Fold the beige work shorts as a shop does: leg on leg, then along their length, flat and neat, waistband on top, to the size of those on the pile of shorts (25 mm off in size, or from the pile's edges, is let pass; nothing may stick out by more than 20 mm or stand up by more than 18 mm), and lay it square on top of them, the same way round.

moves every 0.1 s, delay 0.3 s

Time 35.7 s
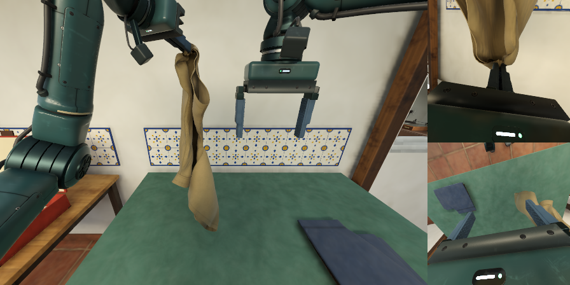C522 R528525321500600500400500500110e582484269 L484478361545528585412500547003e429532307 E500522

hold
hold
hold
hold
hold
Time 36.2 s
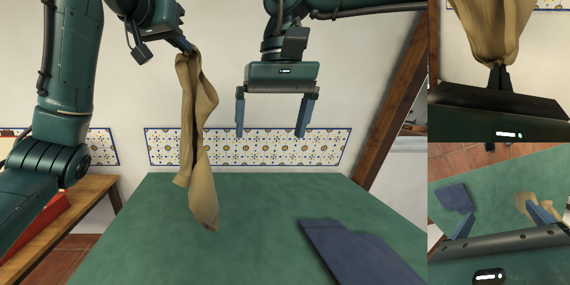C522 R528525321500600500400500500110e582484269 L484478361545528585412500547003e429532307 E500522

hold
hold
hold
hold
hold
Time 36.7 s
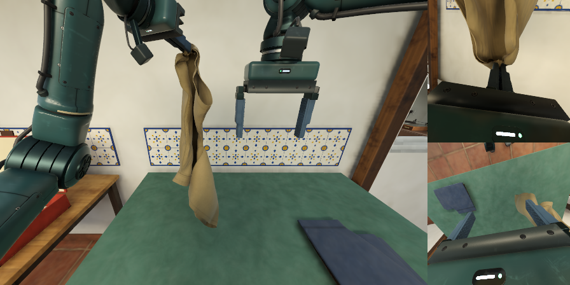C522 R528525321500600500400500500110e582484269 L484478361545528585412500547003e429532307 E500522

hold
hold
hold
hold
hold
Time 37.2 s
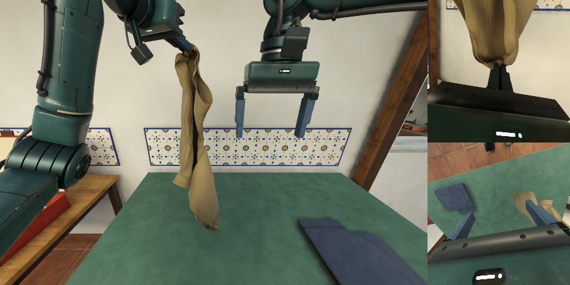C522 R528525321500600500400500500110e582484269 L484478361545528585412500547003e429532307 E500522

hold
hold
hold
hold
hold
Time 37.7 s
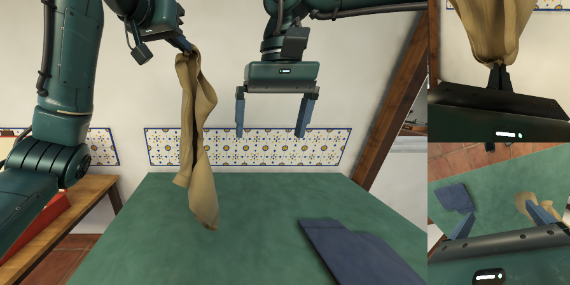C522 R528525321500600500400500500110e582484269 L484478361545528585412500547003e429532307 E500522

hold
hold
hold
hold
hold
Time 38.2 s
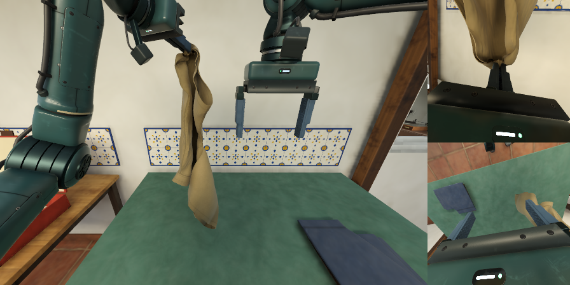C522 R528525321500600500400500500110e582484269 L484478361545528585412500547003e429532307 E500522

hold
hold
hold
hold
hold
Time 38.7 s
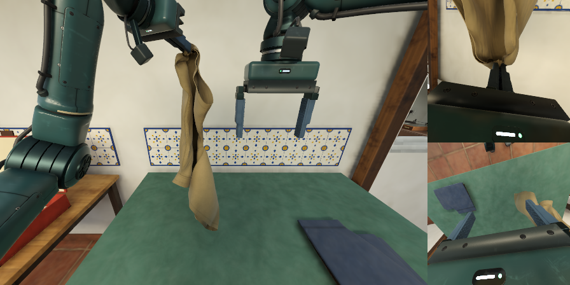C522 R528525321500600500400500500110e582484269 L484478361545528585412500547003e429532307 E500522

hold
hold
hold
hold
hold
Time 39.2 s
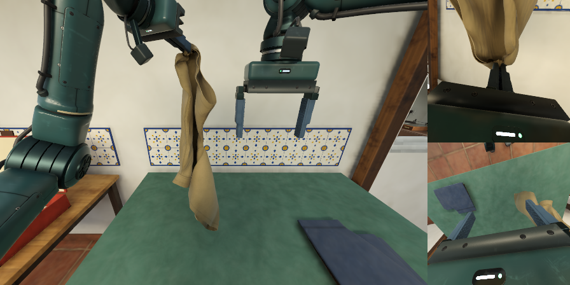C522 R528525321500600500400500500110e582484269 L484478361545528585412500547003e429532307 E500522

hold
hold
hold
hold
hold
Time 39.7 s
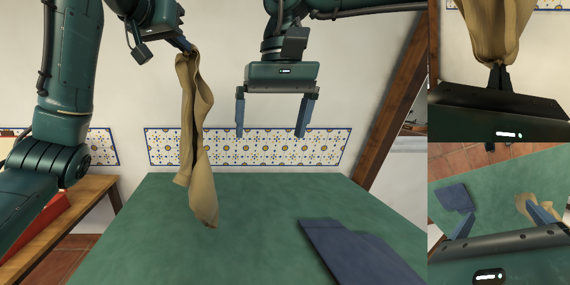C522 R528525321500600500400500500110e582484269 L484478361545528585412500547003e429532307 E500522

hold
hold
hold
hold
hold
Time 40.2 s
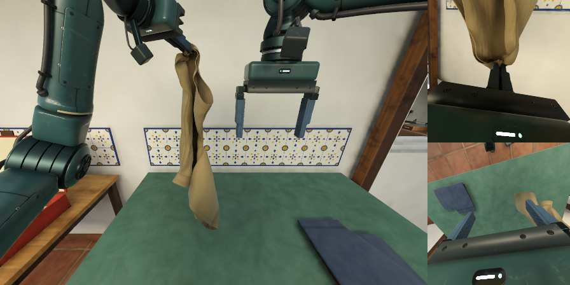C522 R528525321500600500400500500110e582484269 L484478361545528585412500547003e429532307 E500522

hold
hold
hold
hold
hold
hold
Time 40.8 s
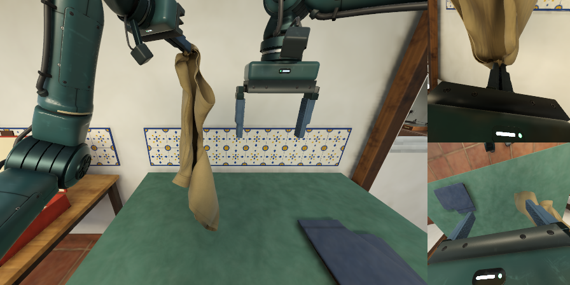C522 R528525321500600500400500500110e582484269 L484478361545528585412500547003e429532307 E500522

hold
hold
hold
L498499500501498499500
L496500501501496499500
L493500502501493500500
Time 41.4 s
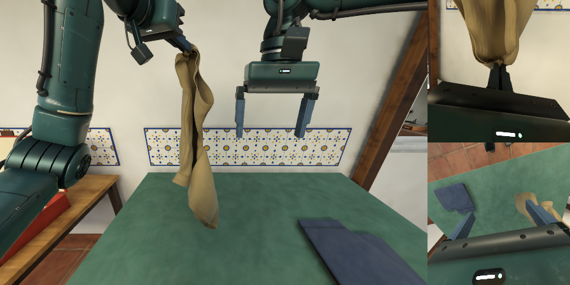C522 R528525321500600500400500500110e582484269 L484478361545528585412500547003e429532307 E500522

L490501502501490500500
L489500502501489500500
L490501502500489500500
L490500502500490500500
L490501502501490500500
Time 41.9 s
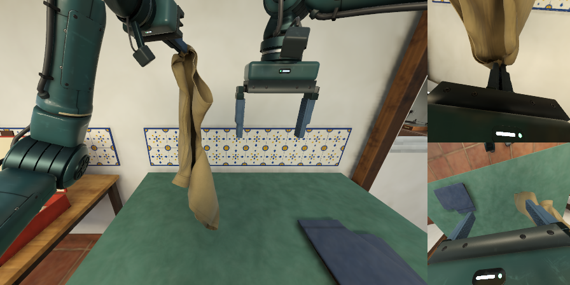C522 R528525321500600500400500500110e582484269 L480478362533527590406500535003e428532307 E500522

L490500503501489500500
L490501503501489500500
L490501502501489500500
L489501501501489500500
L489500501500490500500
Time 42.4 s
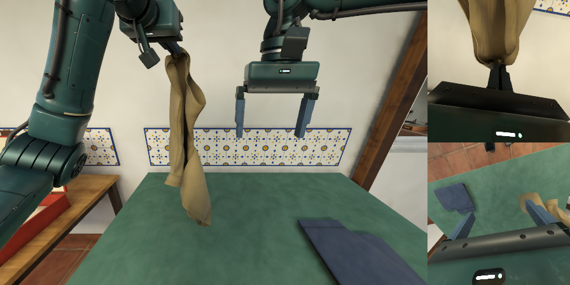C522 R528525321500600500400500500110e582484269 L475479364515526595401500516003e428530306 E500522

L490500502500490500500
L490501502501489500500
L490501502501489500500
L490501501501489500500
L490500501501490500500
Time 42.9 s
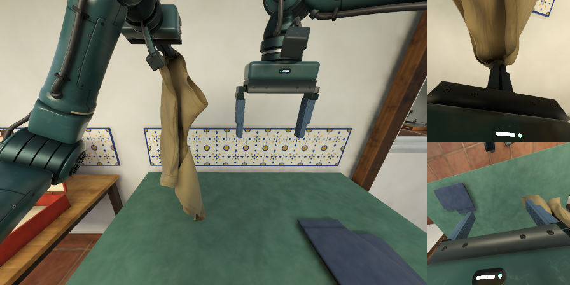C522 R528525321500600500400500500110e582484269 L468480365495526596400500494003e429528306 E500522

L490500501501490500500
L490500501500489501500
L490501501500489501500
L490501501501489500500
L489501501501489500500
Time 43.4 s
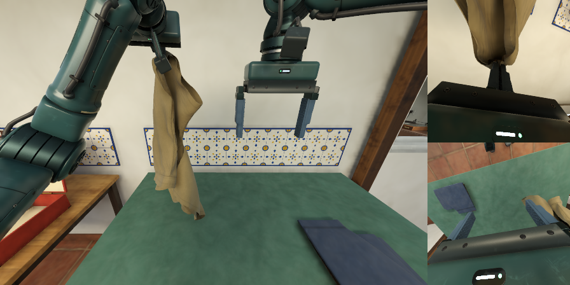C522 R528525321500600500400500500110e582484269 L464480366478525594403500477003e430526306 E500522

L489501501501490500500
L490501500501490500500
L490501500501489500500
L490500501501489500500
L490501501500490500500
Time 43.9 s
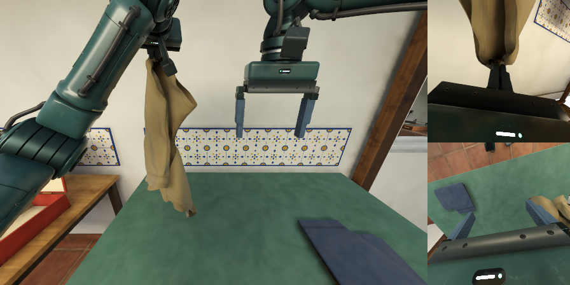C522 R528525321500600500400500500110e582484269 L458481367461525588409500459003e431525306 E500522

L491501500500490500500
L490500499501489501500e502493498
L491500500501489501500e500490496
L490501500501490500500e494481492
L490501500500490500500e491474488
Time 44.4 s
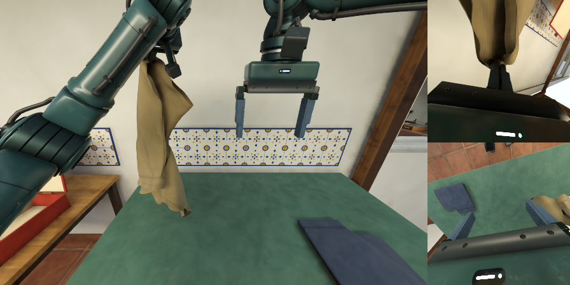C522 R528525321500600500400500500110e582484269 L453482367444524579418500442003e433522305 E500522

L489500500500490500500e493474487
L492500500501492500500e497482491
L496500500501495500500e499490494
L498500500
hold
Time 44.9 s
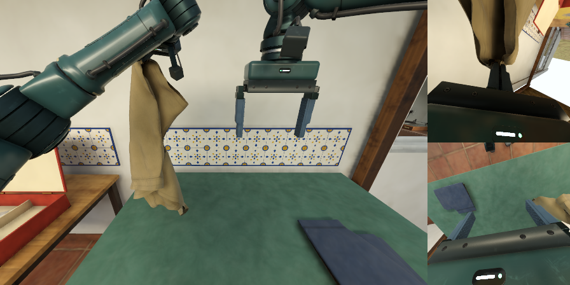C522 R528525321500600500400500500110e582484270 L448482367430524568430501428003e431512300 E500522

L500499499500500500500
hold
hold
hold
hold
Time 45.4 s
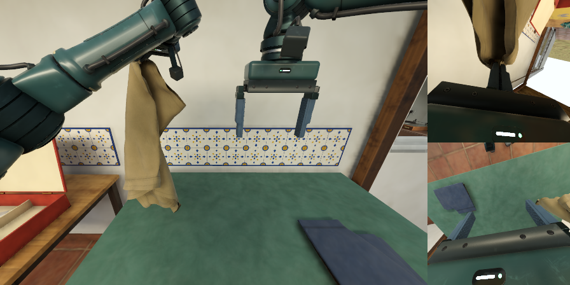C522 R528525321500600500400500500110e582484269 L447482367429524567432501427003e431510299 E500522

hold
hold
hold
hold
hold
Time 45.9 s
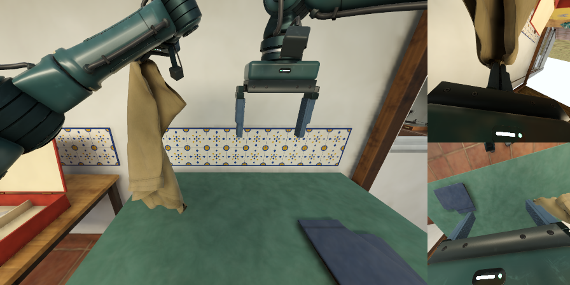C522 R528525321500600500400500500110e582484269 L447482367429524567432501427003e431510299 E500522

hold
hold
hold
hold
hold
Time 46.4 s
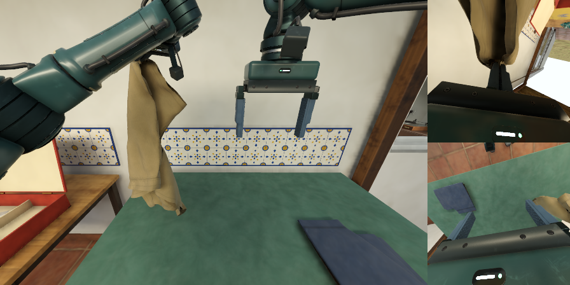C522 R528525321500600500400500500110e582484269 L447482367429524567432501427003e431510299 E500522

hold
hold
hold
hold
hold
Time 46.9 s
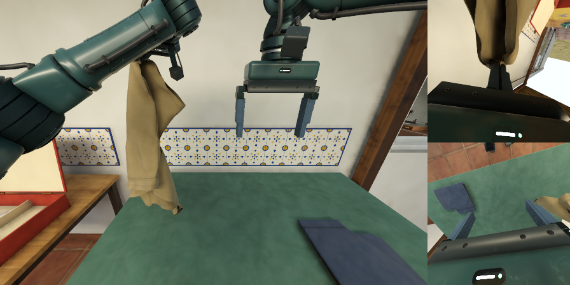C522 R528525321500600500400500500110e582484269 L447482367429524567432501427003e431510299 E500522

hold
hold
hold
hold
hold
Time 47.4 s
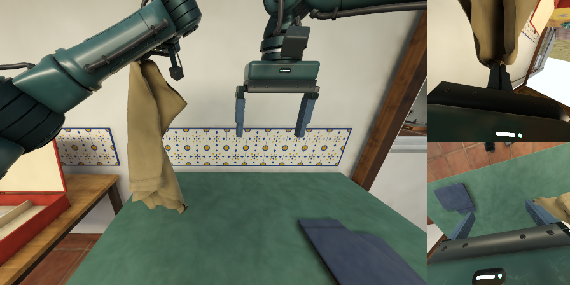C522 R528525321500600500400500500110e582484269 L447482367429524567432501427003e431510299 E500522

hold
hold
hold
hold
hold
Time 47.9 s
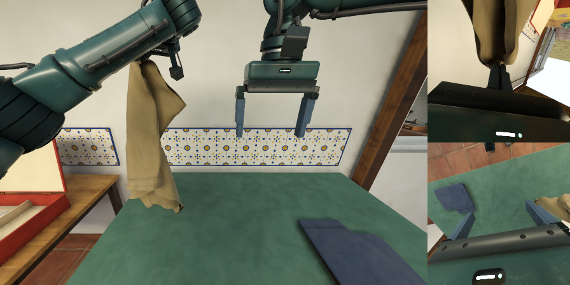C522 R528525321500600500400500500110e582484269 L447482367429524567432501427003e431510299 E500522

hold
hold
hold
hold
hold
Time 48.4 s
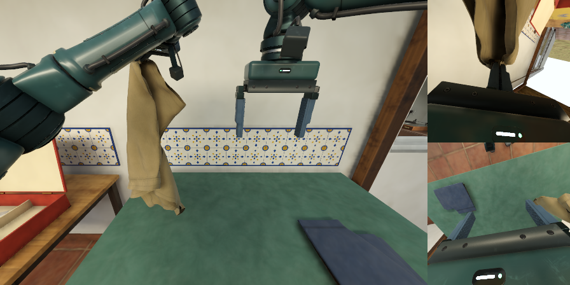C522 R528525321500600500400500500110e582484269 L447482367429524567432501427003e431510299 E500522

hold
hold
hold
hold
hold
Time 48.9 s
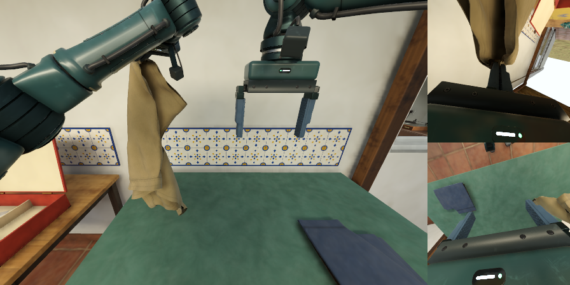C522 R528525321500600500400500500110e582484269 L447482367429524567432501427003e431510299 E500522

hold
hold
hold
hold
hold
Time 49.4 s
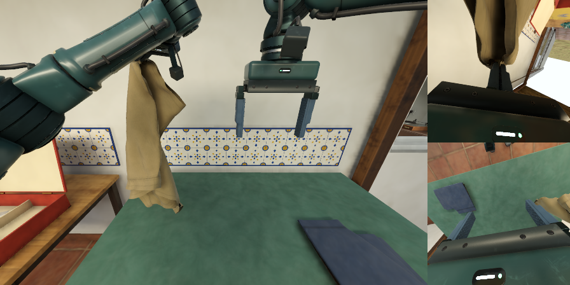C522 R528525321500600500400500500110e582484269 L447482367429524567432501427003e431510299 E500522

hold
hold
hold
hold
hold
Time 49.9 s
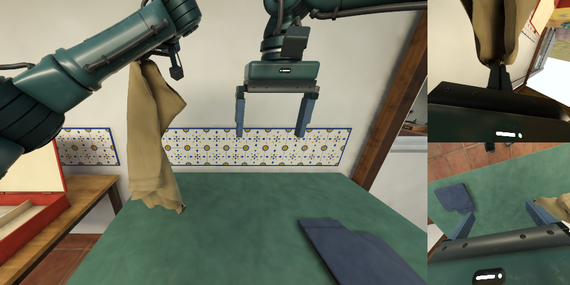C522 R528525321500600500400500500110e582484269 L447482367429524567432501427003e431510299 E500522

hold
hold
hold
hold
hold
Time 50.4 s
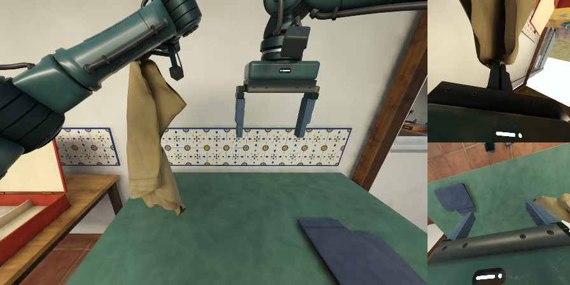C522 R528525321500600500400500500110e582484269 L447482367429524567432501427003e431510299 E500522

hold
hold
hold
hold
hold
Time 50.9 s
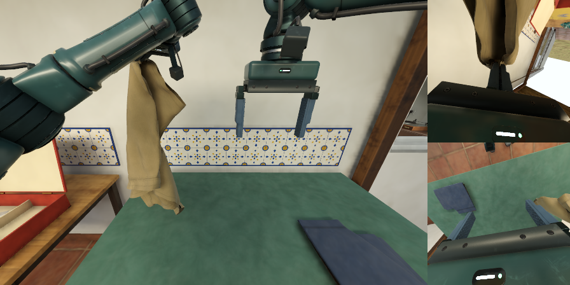C522 R528525321500600500400500500110e582484269 L447482367429524567432501427003e431510299 E500522

hold
hold
hold
hold
hold
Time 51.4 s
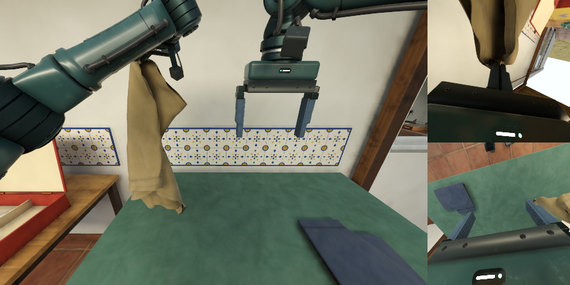C522 R528525321500600500400500500110e582484269 L447482367429524567432501427003e431510299 E500522

hold
hold
hold
hold
hold
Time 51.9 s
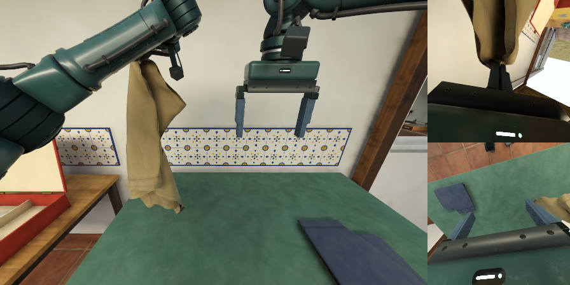C522 R528525321500600500400500500110e582484269 L447482367429524567432501427003e431510299 E500522

hold
hold
hold
hold
hold
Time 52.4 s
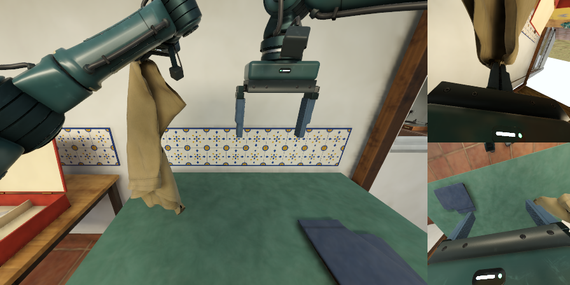C522 R528525321500600500400500500110e582484269 L447482367429524567432501427003e431510299 E500522

hold
hold
hold
hold
hold
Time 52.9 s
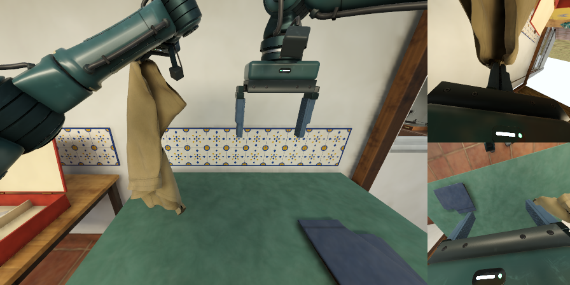C522 R528525321500600500400500500110e582484269 L447482367429524567432501427003e431510299 E500522

hold
hold
hold
hold
hold
hold
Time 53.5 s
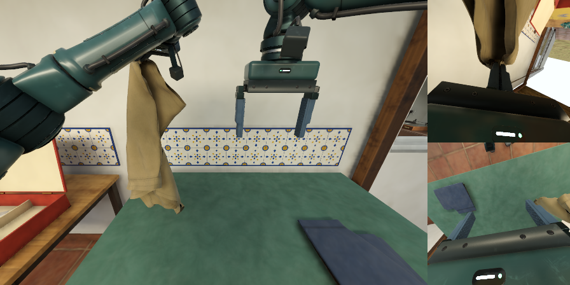C522 R528525321500600500400500500110e582484269 L447482367429524567432501427003e431510299 E500522

hold
hold
hold
hold
hold
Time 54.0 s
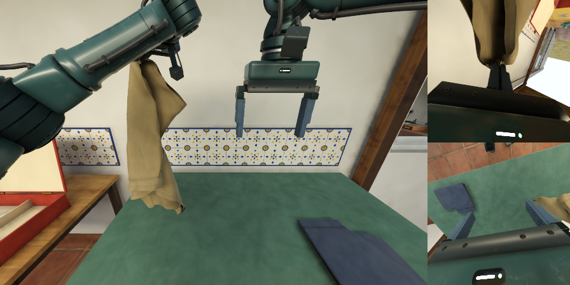C522 R528525321500600500400500500110e582484269 L447482367429524567432501427003e431510299 E500522

hold
hold
hold
hold
hold
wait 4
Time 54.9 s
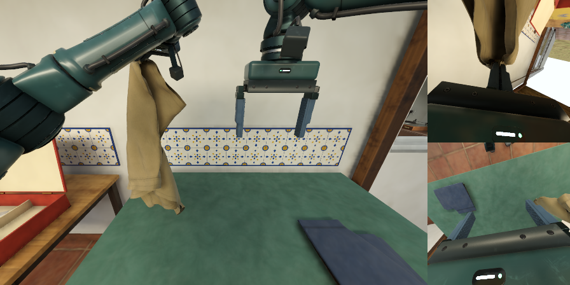C522 R528525321500600500400500500110e582484269 L447482367429524567432501427003e431510299 E500522

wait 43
R497501500500501501500
R491505499499502504500
R483510499497503508500
R474513498495506511500
R466515496492509515500
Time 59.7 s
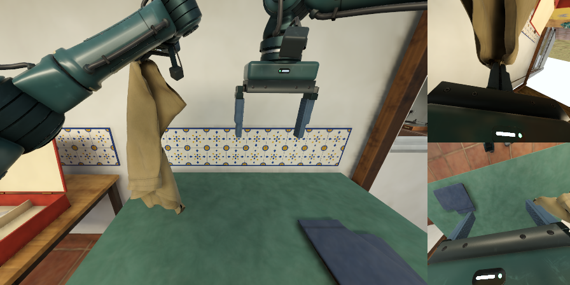C522 R527526321497600500400497501110e582484270 L447482367429524567432501427003e431510299 E500522

R458516493489511519500 L500500500
R451515490485514522500e506519522
R446511487481518524500e506523524
R444505485475522525500e507526525
R443498485469525525500e507529525
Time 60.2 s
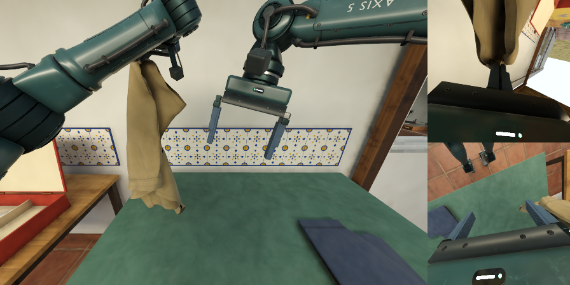C522 R507534318468594486407471521110e583490278 L447483367429524567432501427003e431510299 E500522

R445490487462527525500e507532525
R449483491455529524500e508536524
R456476498448530522500e509539523
R464473507442530520500e509542521
R474474518437529518500e510545518
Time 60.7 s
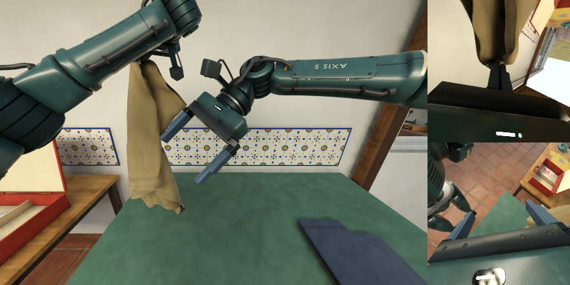C522 R478532311422554467446469578110e586505291 L447483367429524567432501427003e431510299 E500522

R484480529433527516500e510547515
R493488537430524514500e509547512
R501500542428522512500e508548509
R507513543428519511500
R511526541429517510500
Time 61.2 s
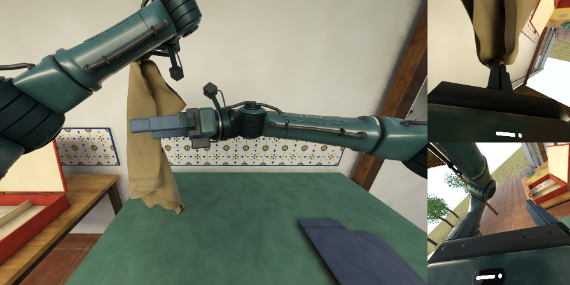C522 R466522324400493494490572568110e590528300 L447483367429524567432501427003e431510299 E500522

R514537537431515509500
R516546529434514508500
R517552520438513507500e507540494
R516553512444512506500
R515552504449511505500
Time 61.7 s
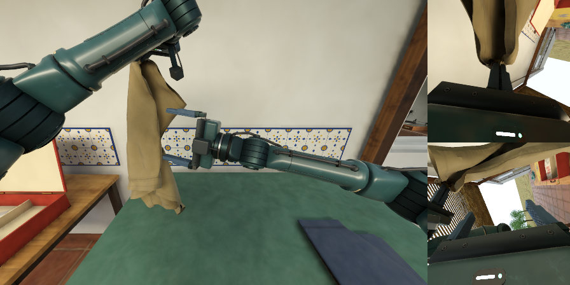C522 R471537341406494533482592465110e594551301 L447483367429524567431501427003e431510299 E500522

R514549498454509504500
R513544493460508502500e503522492
R511537491467507501500e504519492
R509529490474505501500e502515493
R507521491481504500500e502510495
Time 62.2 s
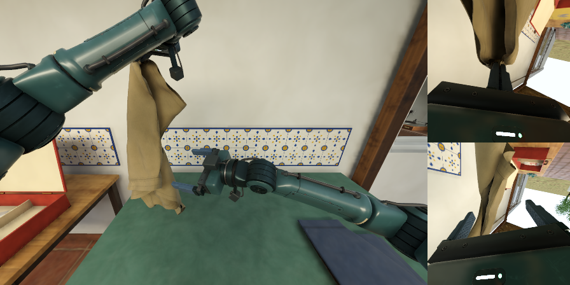C522 R479563342413524544464529412110e597567296 L447483367429524567432501427003e431510299 E500522

R504514493487503500500
R502507497494501500500
R501502499498500500500
R500500500
hold
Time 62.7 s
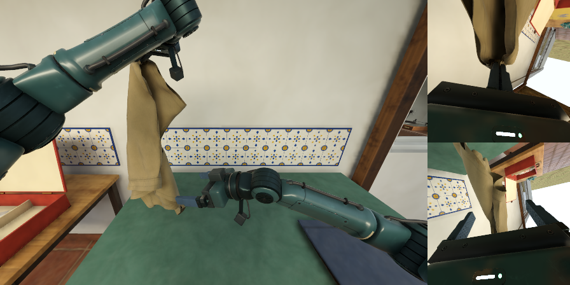C522 R483574338416537540457500410110e598572294 L447483367429524567432501427003e431510299 E500522

hold
hold
R494501500500502500496
R487502500500506500489
R479502500500509499500
R473502501500512499492
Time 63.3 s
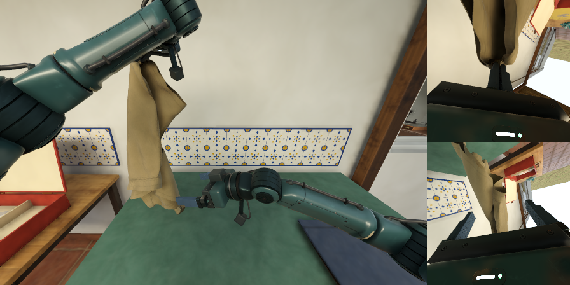C522 R481574338417537541455500411103e597572294 L447483367429524567432501427003e431510299 E500522

R470503502500514500500
R470503502500514501492
R471502502500513500500
R471503502500513500495
R472505505500511500500
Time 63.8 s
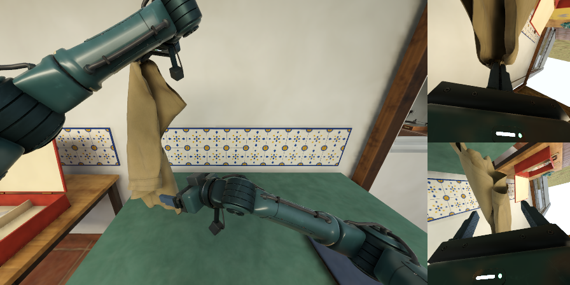C522 R467575339428537559437500423083e578581299 L447483367429524567432501427003e431510299 E500522

R474507510500508500500
R477509515500505500500e474498502
R480510518
R486508515
R491505510
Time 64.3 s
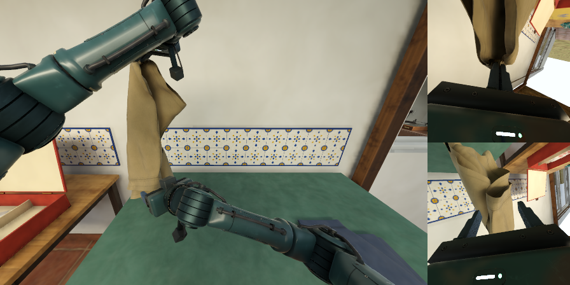C522 R453579344438538569425500434079e558584301 L447483367429524567432501427003e431511299 E500522

R496502504500500500500
hold
hold
R500501502
R500502504
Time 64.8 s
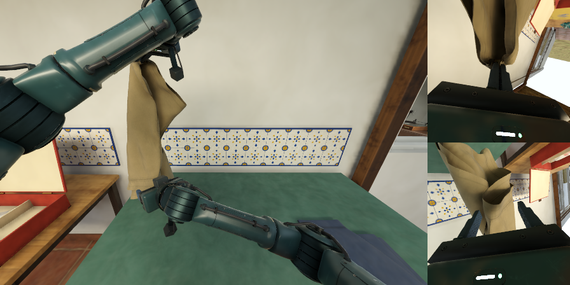C522 R449581348439538569425500434079e554584301 L447483367429524567432501427003e431511299 E500522

R500504507
R500505509
R498505510
R496504509
R494504509
R493504508
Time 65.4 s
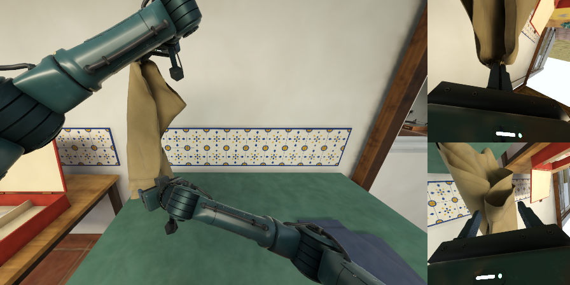C522 R449582351439538569425500434079e553584301 L447483367429524567432501427003e431511299 E500522

R494503506
R497502503
R499501501
hold
hold
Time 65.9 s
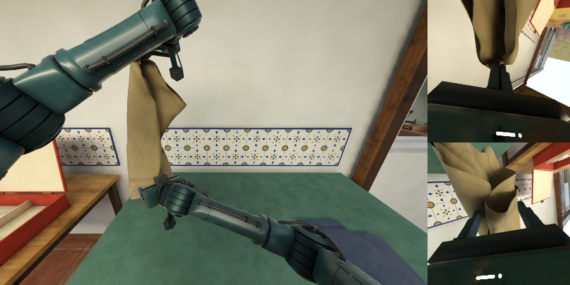C522 R446584355439538569425500434079e551583301 L447483367429524567432501427003e431511299 E500522

hold
R500500500
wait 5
R499500500500500500490
R499500499500500500481
hold
R499500499500500500487
R499500499
